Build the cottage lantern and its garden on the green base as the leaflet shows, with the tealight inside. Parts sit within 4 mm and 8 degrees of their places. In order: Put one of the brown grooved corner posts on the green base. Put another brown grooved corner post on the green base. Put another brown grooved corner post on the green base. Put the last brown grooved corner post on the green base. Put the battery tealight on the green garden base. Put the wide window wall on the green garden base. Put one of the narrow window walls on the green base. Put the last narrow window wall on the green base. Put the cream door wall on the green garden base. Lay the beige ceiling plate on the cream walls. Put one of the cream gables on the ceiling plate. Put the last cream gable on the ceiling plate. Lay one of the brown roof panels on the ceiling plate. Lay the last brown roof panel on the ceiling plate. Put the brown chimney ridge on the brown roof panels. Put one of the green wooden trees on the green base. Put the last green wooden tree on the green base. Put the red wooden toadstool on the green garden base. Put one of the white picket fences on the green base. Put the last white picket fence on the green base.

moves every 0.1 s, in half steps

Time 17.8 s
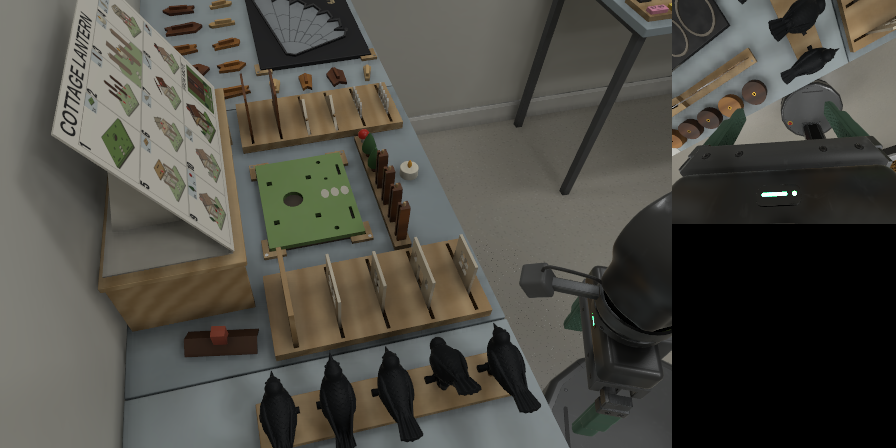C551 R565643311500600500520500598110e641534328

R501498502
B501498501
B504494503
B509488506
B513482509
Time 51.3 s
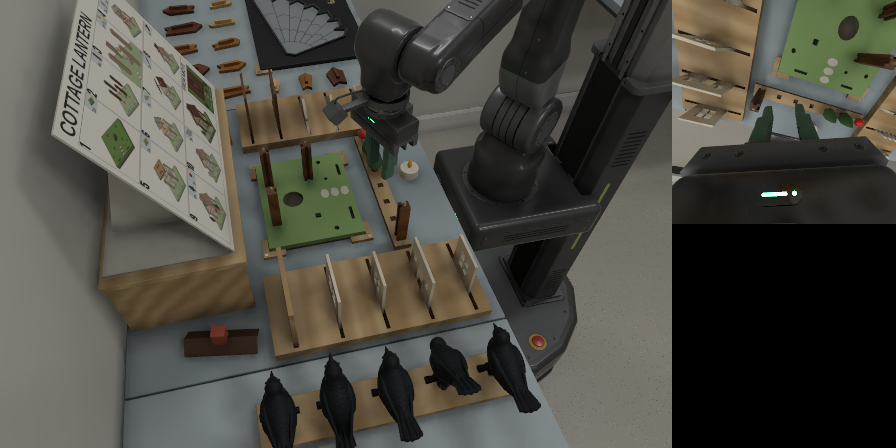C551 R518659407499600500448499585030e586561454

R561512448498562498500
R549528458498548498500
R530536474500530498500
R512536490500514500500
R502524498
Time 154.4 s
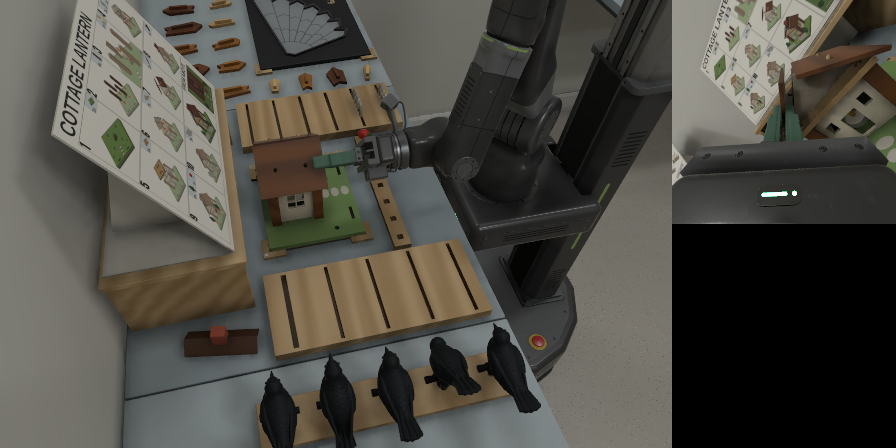C551 R487660413402500478486578561004e564568429

R499506506500502502500
R500506508
R497508507
R498508509
R500508508
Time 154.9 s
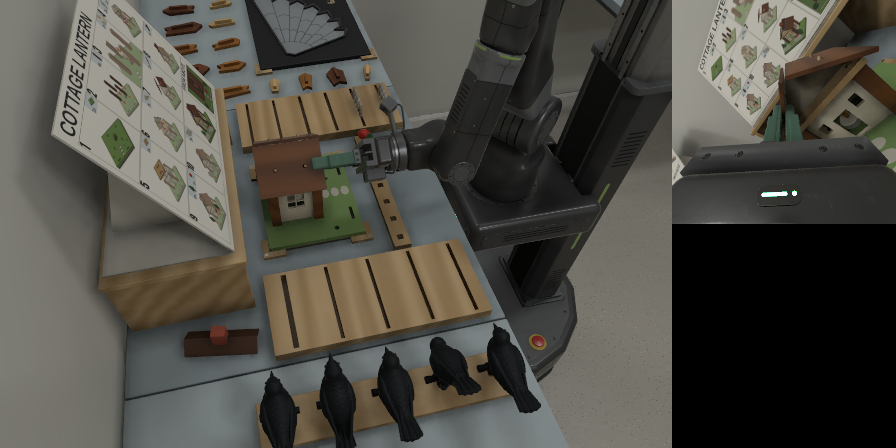C551 R487662414402499479486578561004e561570426

hold
R500502502500500498500
hold
hold
R500500502500500500511
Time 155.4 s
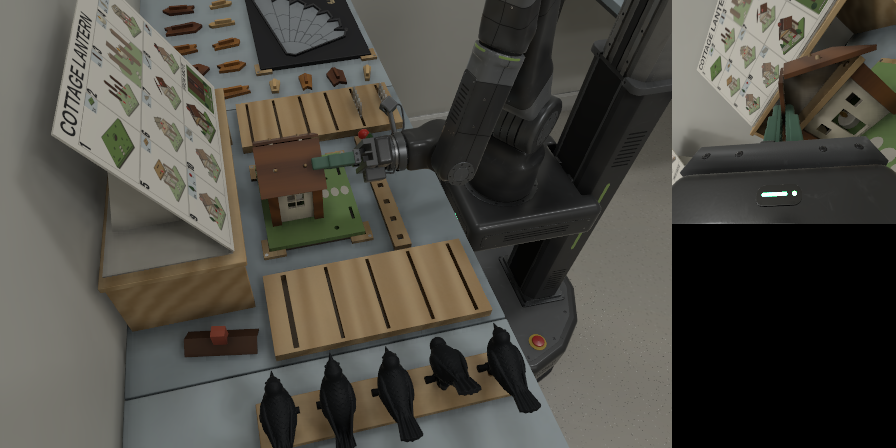C551 R487662415402499479486578561004e560570425

hold
hold
R500500500
R502500500
R517500505
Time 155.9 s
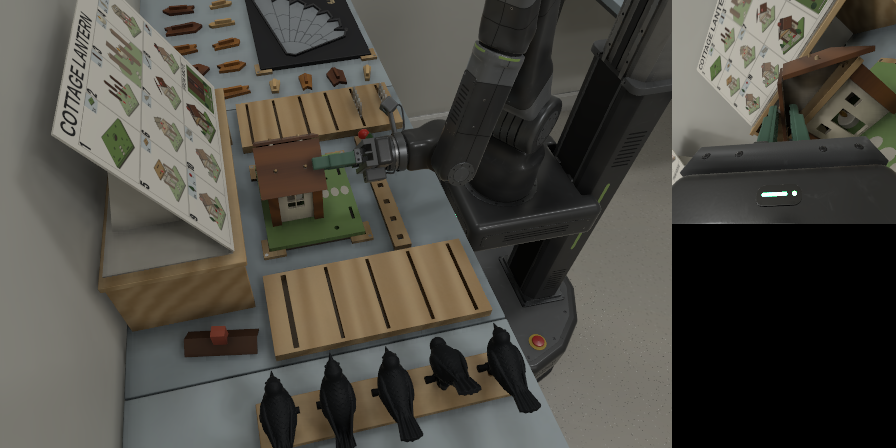C551 R487662415402500479486578561015e560570425

R534498510
R543494502492494491500
R543492488485484483500
R534494475481478475500
R521498461480472471500
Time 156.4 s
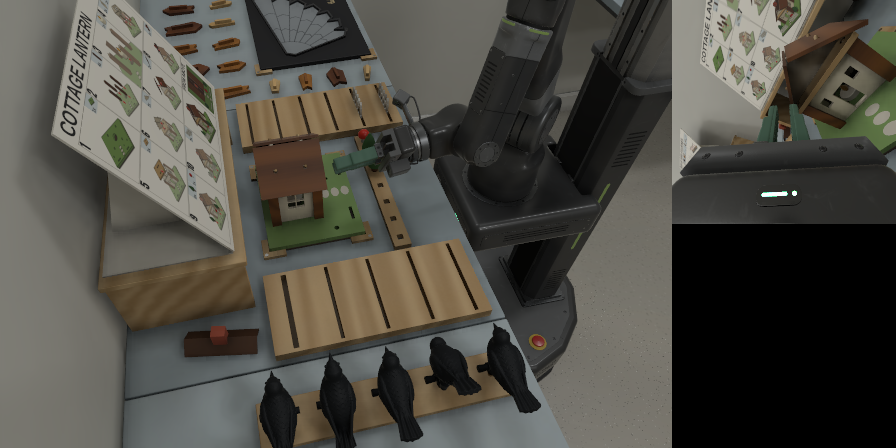C551 R497661411406510466491586550015e572565435

R511500451484468468500
R506502446492466467500
R501502441500466465500
R498504435506468464500
R494508434511474461500
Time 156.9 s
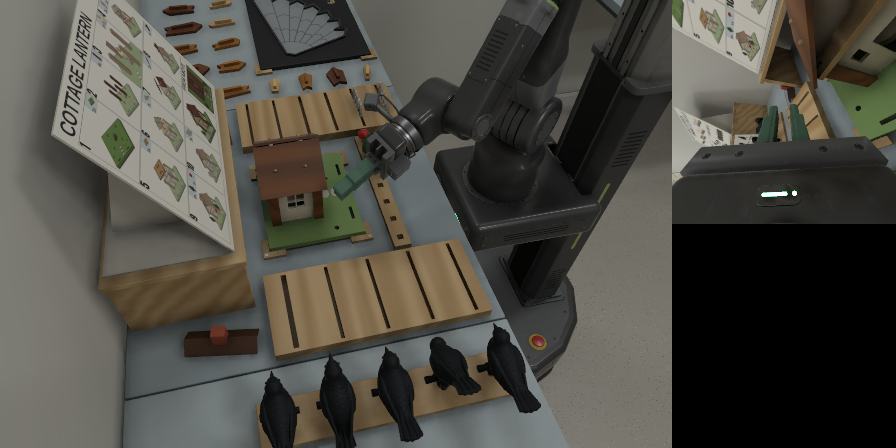C551 R498662395428536441506588547015e583562451

R490508435515482461500
R488506445513494463500
R490508455510502466500
R492508459506502466500
R491506461507506470500
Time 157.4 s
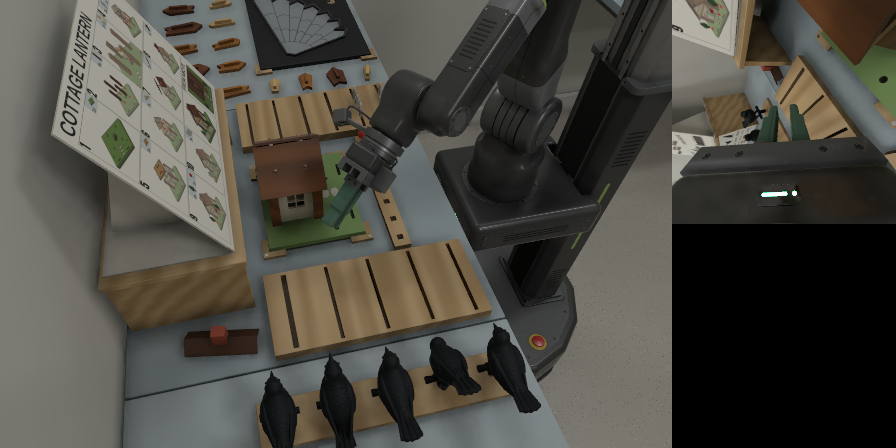C551 R494664382446562443532577555015e582562450

R487506466507512472500
R486508466507516474500
R482508461507518470500
R481510455509520462500
R477512451511522461500
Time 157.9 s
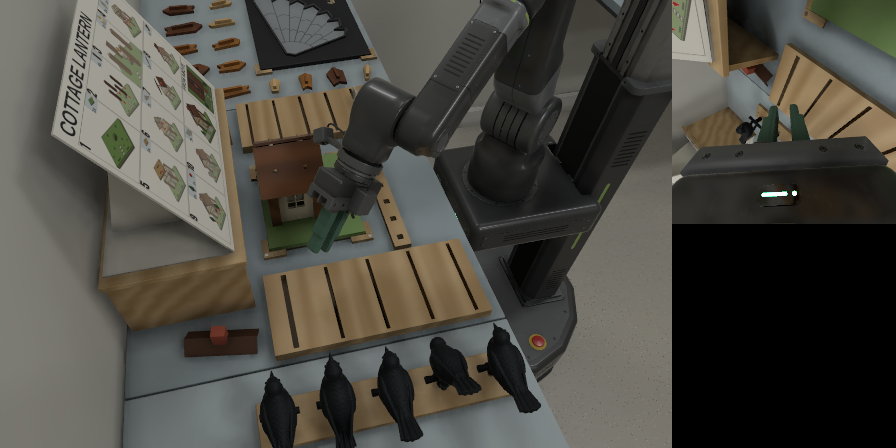C551 R490667371460581457562558553015e574563441

R473512452511524463500
R469512453514526465500
R465512454516528466500
R459514455516530468500
R453514458517532470500
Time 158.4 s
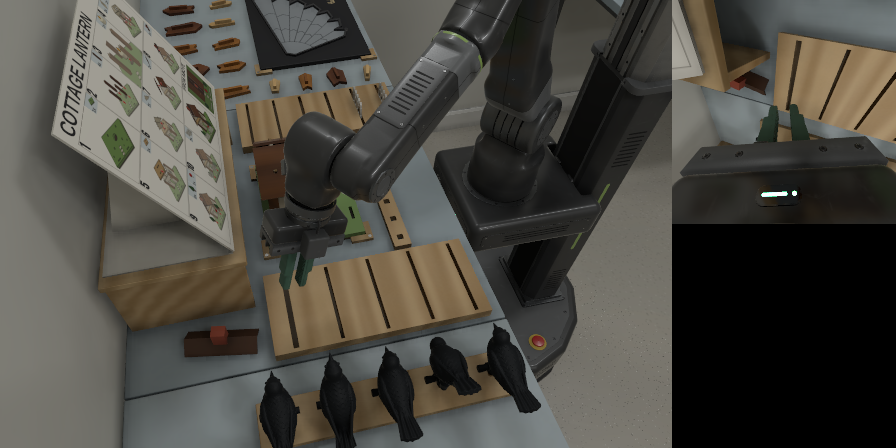C551 R479671357480595478588527538015e559571423

R448518459519534472500
R440520460520534474500
R426524465518532478500
R417526471515530483500
R421526482510524488500
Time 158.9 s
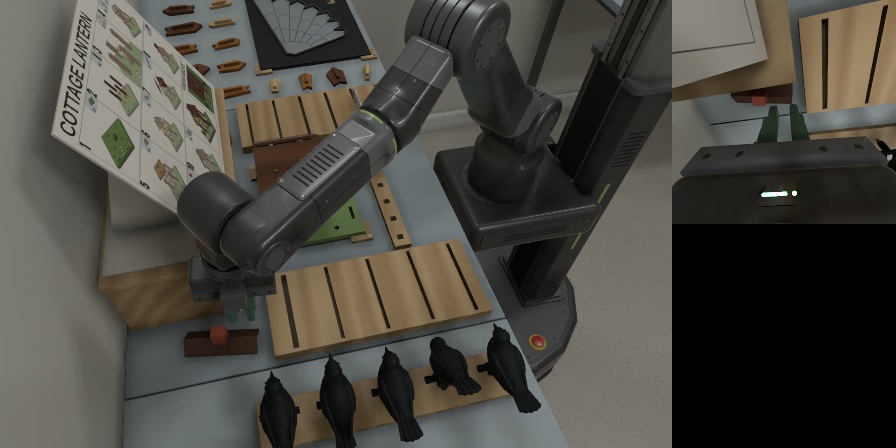C551 R460677348498600498599503512015e537592402

R433522492507518493500
R455518498504510497500
R473518499500506500500
R488508500
hold
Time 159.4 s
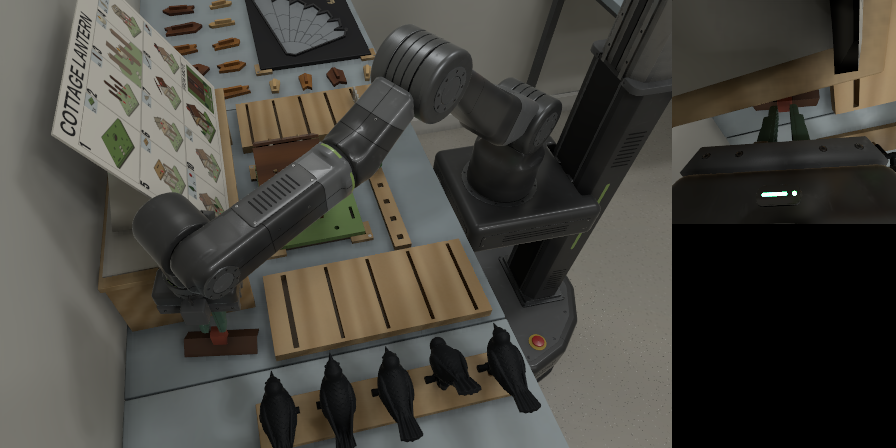C551 R451682347500600500600500504015e526604397

R502498502
hold
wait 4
R502496502
hold
hold
